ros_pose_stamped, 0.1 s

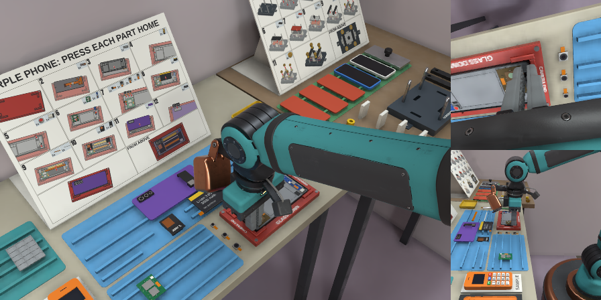R 450 -171 22, -2 -5 -100, 35 93 -6, 5. Camera 264 336 702, 32 -66 -68, -90 -44 0
pose: {position: {x: 0.4502, y: -0.1708, z: 0.0217}, orientation: {x: -0.179, y: -0.983, z: 0.029, w: 0.005}}
gripper: {position: 0.0053}

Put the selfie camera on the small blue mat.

pose: {position: {x: 0.4502, y: -0.1708, z: 0.0256}, orientation: {x: -0.179, y: -0.983, z: 0.031, w: 0.005}}
gripper: {position: 0.0060}
